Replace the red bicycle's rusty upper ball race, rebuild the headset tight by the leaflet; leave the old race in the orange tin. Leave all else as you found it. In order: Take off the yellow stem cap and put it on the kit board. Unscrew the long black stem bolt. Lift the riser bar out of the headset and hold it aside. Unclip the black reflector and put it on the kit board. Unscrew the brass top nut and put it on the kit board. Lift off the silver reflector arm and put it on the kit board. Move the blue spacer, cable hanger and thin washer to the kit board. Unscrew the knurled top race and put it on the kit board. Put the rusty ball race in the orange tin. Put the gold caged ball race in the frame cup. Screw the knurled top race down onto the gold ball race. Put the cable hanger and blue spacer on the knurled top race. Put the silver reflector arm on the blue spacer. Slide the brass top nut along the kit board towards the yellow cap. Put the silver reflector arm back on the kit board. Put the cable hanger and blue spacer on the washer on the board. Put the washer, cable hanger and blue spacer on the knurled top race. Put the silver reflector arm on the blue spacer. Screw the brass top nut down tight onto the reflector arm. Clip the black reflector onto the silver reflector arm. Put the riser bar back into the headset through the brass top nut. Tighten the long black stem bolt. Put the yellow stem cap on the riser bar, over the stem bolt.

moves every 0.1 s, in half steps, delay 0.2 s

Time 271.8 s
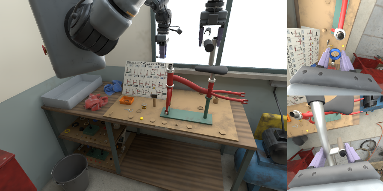C530 R568540424500600500594499467061e534458358 L530568479499600500468500405035e467475512

L519538489
L504526500
L500510502
hold
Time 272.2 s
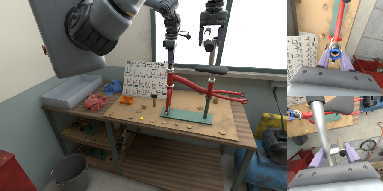C530 R568540424500600500594500467061e534458358 L536575475500600500468500405035e473480507

hold
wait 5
L500502500
L500506500
L498510498500498500500
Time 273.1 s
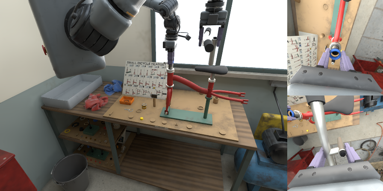C530 R568540424500600500594500467061e534458358 L536575476500600500468500405035e473481507

L500510498
L500510500
L500510500
L500510500
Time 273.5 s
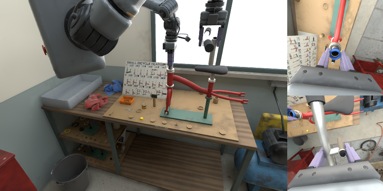C530 R568540424500600500594500467061e534458358 L536577475500600500469500405035e473482507

L500512500
L500512500
L500510500
L500510500
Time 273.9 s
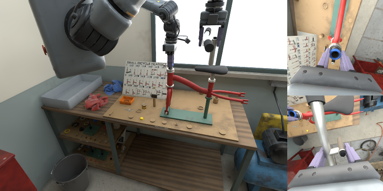C530 R568540424500600500594500467061e534458358 L536580475500600500469500405035e474483507

L500510500
L500510500
L500510500
hold
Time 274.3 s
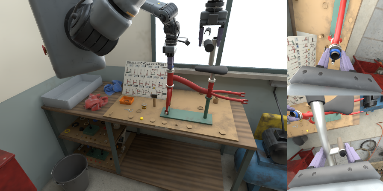C530 R568540424500600500594500467061e534458358 L536582475500600500469500405035e474485508

hold
hold
L500500500500500500512
hold
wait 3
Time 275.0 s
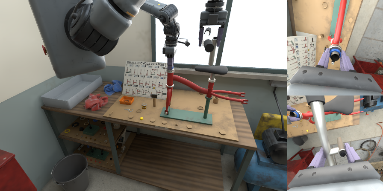C530 R568540424500600500594500467061e534458358 L536583475500600500469500405035e474485508

L502498500
L502488500
L502466500
L492442504
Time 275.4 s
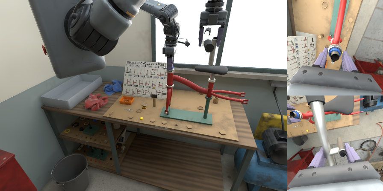C530 R568540424500600500594500467061e534458358 L536583475500600500469500405047e474485507

L476426507
L451438514
L421468521
L401492526e435480565
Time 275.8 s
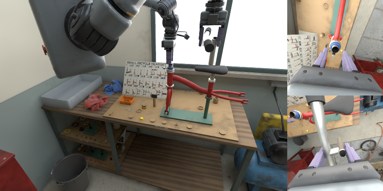C530 R568540424500600500594500467061e534458358 L532570476501600500469500405047e468476512

L395500527
L395504525
L395510525
L401526526
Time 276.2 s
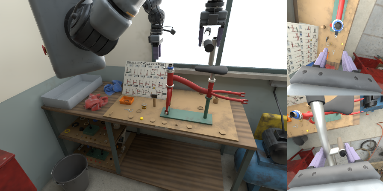C530 R568540424500600500594500467061e534458358 L511567482501600500469501405047e453474526

L411548522
L425570517500502502500e470534535
L443588511e491544526
L460598508500500500503e505556520
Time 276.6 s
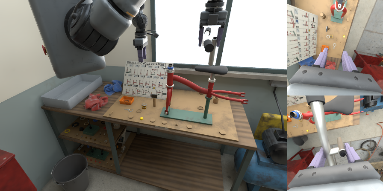C530 R568540424500600500594500467061e534458358 L490575487501600500468500405047e442479537

L466602506e509562518
L468602507e509564516
L470602507
L470602505e503582512
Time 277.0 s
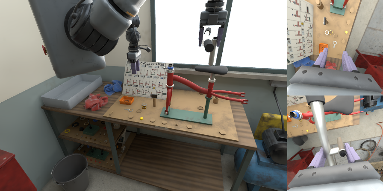C530 R568540424500600500594500467061e534458358 L480597489500600500468500405050e444492541

L470604505e489592518
L468602507e479598517
L470602507e469604513
L472604505e474594505
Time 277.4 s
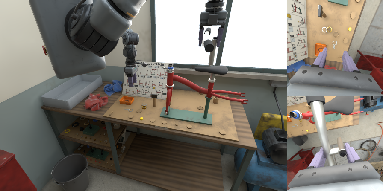C530 R568540424500600500594499467061e534458358 L473620490500600500468500405050e442512544

L472604505e474584499
L480602505e474580493
L488602503e487572485
L496590500
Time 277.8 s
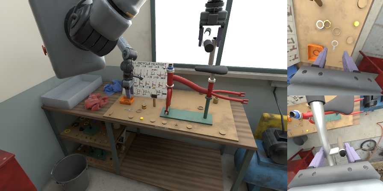C530 R568540424500600500594500467061e534458358 L467643492500600500468500405050e437532543

L502568500
L502542500
hold
L500502500
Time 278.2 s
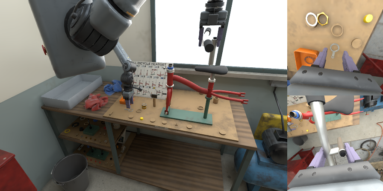C530 R568540424500600500594499467061e534458358 L466661492500600500468500405050e437541540

hold
L502500500
hold
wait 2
L502514500e490516498
